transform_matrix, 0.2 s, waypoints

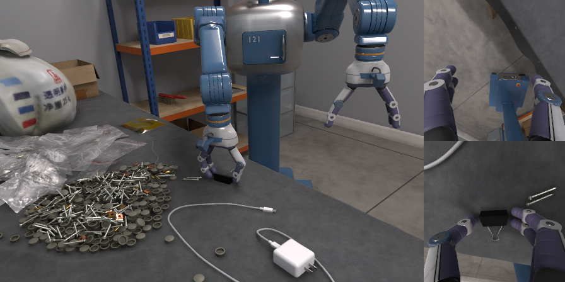R 685 -113 19, -4 2 -100, -44 -90 0, 59, tips 0 -38 146, 12 37 146, -12 37 146. L 659 225 154, 0 0 -100, 0 -100 0, 126, tips 0 75 145, 12 -74 147, -12 -74 147. Camera 1449 -13 450, -91 -15 -40, -13 99 -7
right matrix: 0.899 -0.437 -0.037 0.685 -0.437 -0.900 0.015 -0.113 -0.040 0.003 -0.999 0.019; gripper: 0.059; thumb: 0.000 -0.038 0.146; index: 0.012 0.037 0.146; middle: -0.012 0.037 0.146
left matrix: 1.000 0.001 -0.003 0.659 0.001 -1.000 0.001 0.225 -0.003 -0.001 -1.000 0.154; gripper: 0.126; thumb: 0.000 0.075 0.145; index: 0.012 -0.074 0.147; middle: -0.012 -0.074 0.147

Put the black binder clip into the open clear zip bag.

right matrix: 0.898 -0.438 -0.033 0.684 -0.438 -0.899 0.012 -0.113 -0.035 0.004 -0.999 0.019; gripper: 0.049; thumb: 0.000 -0.033 0.146; index: 0.012 0.032 0.146; middle: -0.012 0.032 0.146
left matrix: 1.000 0.001 -0.001 0.659 0.001 -1.000 0.001 0.225 -0.001 -0.001 -1.000 0.154
